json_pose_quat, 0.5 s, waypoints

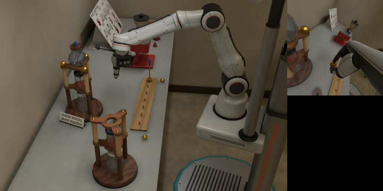R 657 80 245, 15 4 -99, 27 -96 0, 10, tips 22 43 176, 23 86 178, 10 64 89, -15 61 79, -31 59 72. Base. Camera -103 1466 1244, 32 -74 -59, -92 -40 -1
{"arm": {"position": [0.657, 0.080, 0.245], "rotation": [0.008, -0.987, -0.138, -0.077], "gripper": 0.010, "thumb": [0.022, 0.043, 0.176], "index": [0.023, 0.086, 0.178], "middle": [0.010, 0.064, 0.089], "ring": [-0.015, 0.061, 0.079], "little": [-0.031, 0.059, 0.072]}, "base": [0.000, 0.000, 0.000]}

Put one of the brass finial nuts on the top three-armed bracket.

{"arm": {"position": [0.617, 0.191, 0.288], "rotation": [0.018, -0.967, -0.244, -0.070], "gripper": 0.000, "thumb": [0.024, 0.053, 0.174], "index": [0.024, 0.076, 0.175], "middle": [0.009, 0.064, 0.089], "ring": [-0.015, 0.062, 0.079], "little": [-0.030, 0.059, 0.072]}}
